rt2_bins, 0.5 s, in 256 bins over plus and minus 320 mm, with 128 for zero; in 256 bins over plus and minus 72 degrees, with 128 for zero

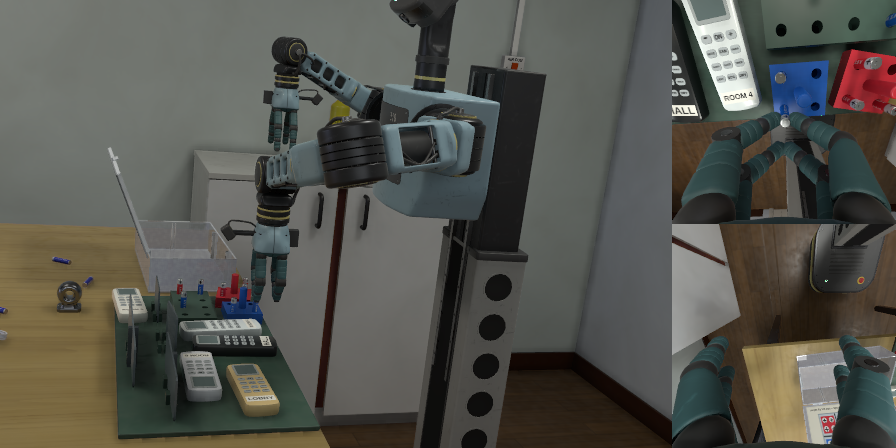R 272 -420 272, 0 0 -100, 0 100 0, 112, tips 19 -66 131, 19 66 131, -19 66 131, -19 -66 131. L 351 124 65, 0 0 -100, 0 -100 0, 5, tips 19 12 130, 19 -10 131, -19 -5 130, -19 6 130. Base. Camera 538 1479 525, -21 -95 -23, -98 19 10

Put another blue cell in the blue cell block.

0 128 128 128 128 128 128 0 128 128 128 128 128 128 128 128 128 128 128 128 128 128 125 128 128 128 255 128 128 128 128 128 128 128 128 128 128 128 128 128 128 128
